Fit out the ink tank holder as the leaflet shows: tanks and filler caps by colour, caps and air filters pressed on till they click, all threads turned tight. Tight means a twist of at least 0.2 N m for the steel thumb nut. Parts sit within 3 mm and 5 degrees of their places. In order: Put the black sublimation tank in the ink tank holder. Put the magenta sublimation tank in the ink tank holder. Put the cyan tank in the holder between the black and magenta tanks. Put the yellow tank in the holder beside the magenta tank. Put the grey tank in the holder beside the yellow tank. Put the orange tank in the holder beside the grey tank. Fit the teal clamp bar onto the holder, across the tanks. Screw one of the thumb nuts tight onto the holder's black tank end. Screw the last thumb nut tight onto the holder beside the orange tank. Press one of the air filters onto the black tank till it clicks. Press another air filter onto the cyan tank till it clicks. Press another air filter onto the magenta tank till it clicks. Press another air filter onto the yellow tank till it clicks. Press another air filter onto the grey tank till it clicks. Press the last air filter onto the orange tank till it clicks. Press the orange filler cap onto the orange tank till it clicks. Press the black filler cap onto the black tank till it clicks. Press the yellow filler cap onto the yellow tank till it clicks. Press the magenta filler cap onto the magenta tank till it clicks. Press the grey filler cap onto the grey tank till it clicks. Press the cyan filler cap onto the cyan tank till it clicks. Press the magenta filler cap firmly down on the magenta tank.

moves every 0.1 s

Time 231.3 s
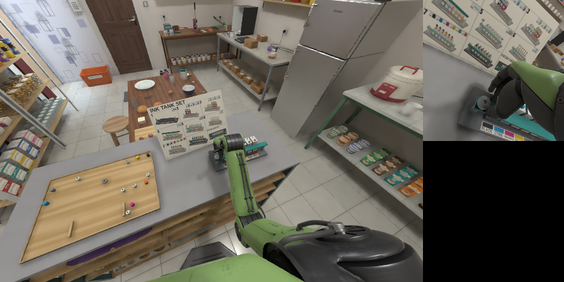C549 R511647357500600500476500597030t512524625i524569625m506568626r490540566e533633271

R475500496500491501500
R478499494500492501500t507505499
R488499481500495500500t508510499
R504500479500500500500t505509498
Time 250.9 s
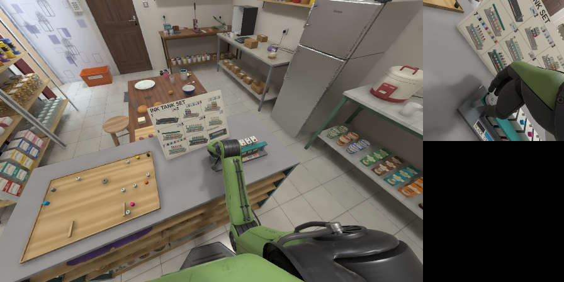C549 R508648353519597515439500579026t515526624i524567625m507567625r490540566e528634265

Rt500503500m500496500
R500501500t500503500i500500499m500496500
Rt500499500i500501499m500496500
Ri500501500m500495500
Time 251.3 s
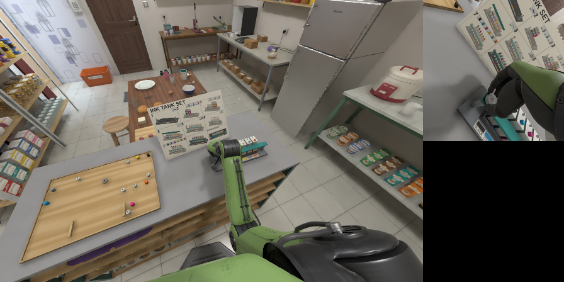C549 R508648353519597515439500579023t515526624i524566625m507563625r490540566e528634265

Rt501507499i499497500m500497499
Rt502523493i498489497m499491495r500501498
Rt504533487i498484495m499486493r500500497
R501500500500501501500t503531487i499487495m499486493r500500497
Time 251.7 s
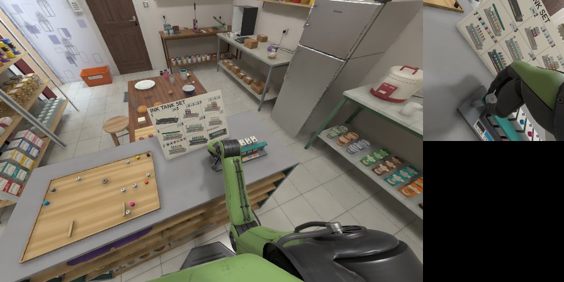C549 R508648353519597515439500580018t515530624i523564625m506561625r490540564e528634265

R500500501497507504500t503532486i498486495m499485492r500500497
R501500502494514508500t504535484i498484494m499483492r500500497
R501500502494517510500t505538482i497482493m499482491r500500497
R502500503495518511500r500500497
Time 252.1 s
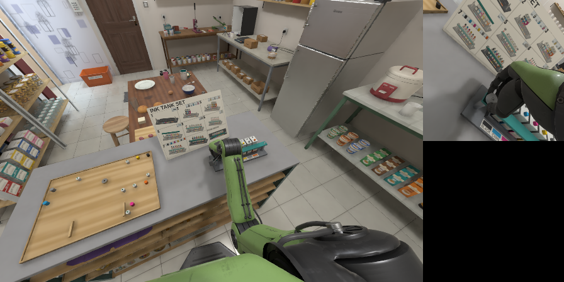C549 R508648353511599507453499588016t513531623i523563624m505560624r490540560e529634267

R502499503495519511500t507538481r500501497
R502499503495519512500m502485492
R502500502497519512500
R502500502498519512500r500501499
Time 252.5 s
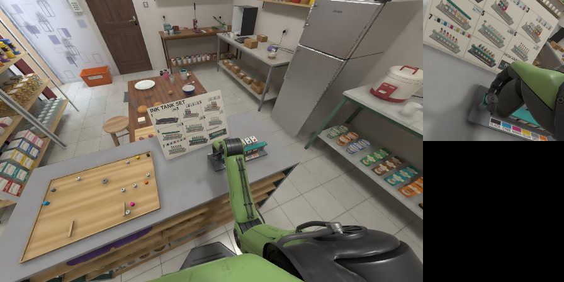C549 R508648353493600499482499598015t511531623i522562624m505560623r490541557e532634267

R502500501498519513500
R502501501499519513500
R502501501500519513500t511537482r499501499
R502502500500517513500
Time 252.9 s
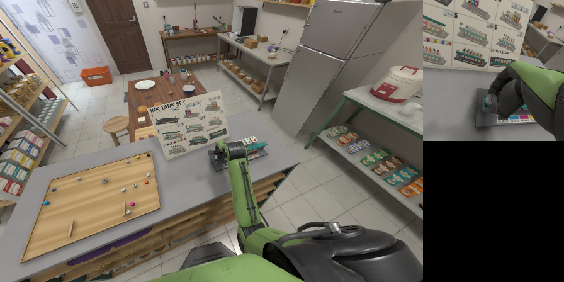C549 R509648353475597503508499600014t508532623i522561624m505561623r490543556e534635265

R502502501500511508500t514537481
R501502501500505504500
Rt516537481
hold
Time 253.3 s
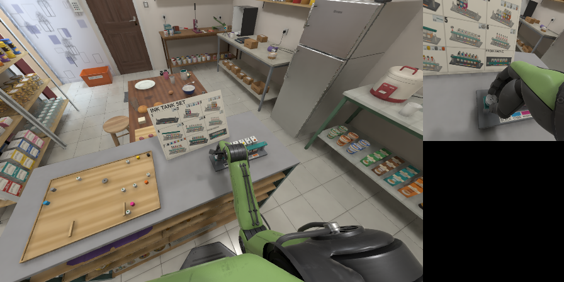C549 R509648353470595505515499599014t508532623i522561624m506561623r489543556e536636263

Rt513529489i499488496m500487495
Rt504511498i500496499m500496499
Rt500499500i500501500m500501500
Rt499498500i499502500m499502501
Rt500498499i499504500m500504500
Rt501497499i500504500m500505501
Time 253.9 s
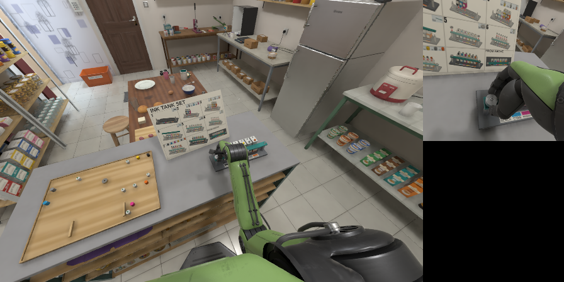C549 R509648353470595505515499599019t507528623i522563624m506561623r489543556e536636263

R500502500499500500500t505494501i501506501m500509502r500498504
Rt507495501i501504501m500511503r500499505
R499501500500498499500t506498502m501513504r501499505
R498502500500489492500m501512504r501499506
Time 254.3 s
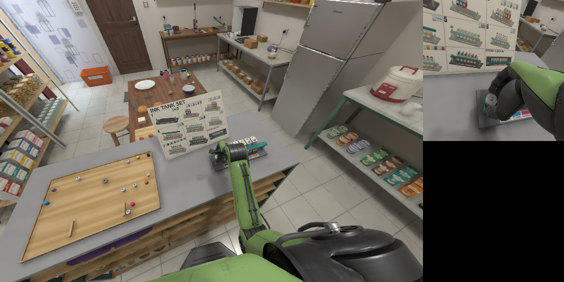C549 R509648353471596505514499599031t513523624i523569625m506568623r490542561e536636263

R497502500501479484500i500501500m501511503
R496501501501474481500t501501500m500504502r500499504
R496499501501473481500m500495499
R496499499503473482500m500492499
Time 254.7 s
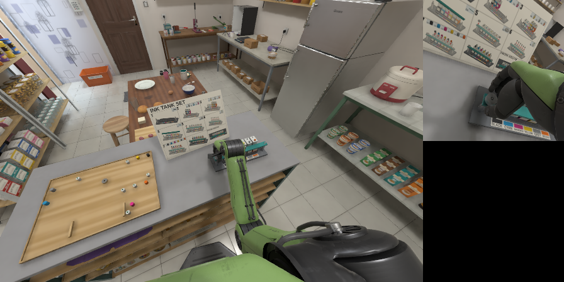C549 R509649353495600500480499598034t514524625i523569625m507576626r490540566e532634267

R496499498507472483500
R496500497508473483500
R497500498508475484500
R498500499505484490500
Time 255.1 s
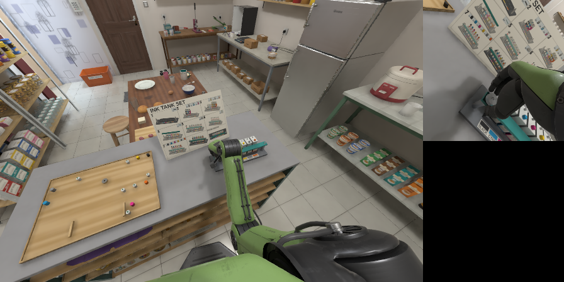C549 R508648353517598513444499583031t515524624i523570625m507570625r490540566e529634266

R499500500502494496500
hold
hold
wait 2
R500500500
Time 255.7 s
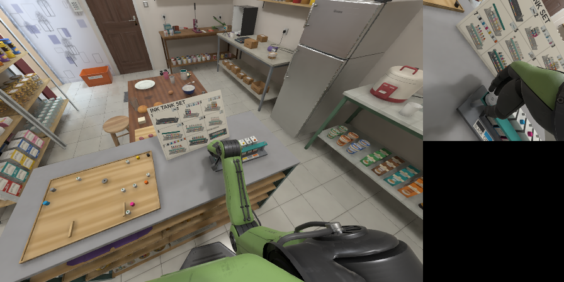C549 R508648353520597515439500579031t515524624i523570625m507570625r490540566e529634265

hold
R501501500
hold
R500500500
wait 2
R499499500
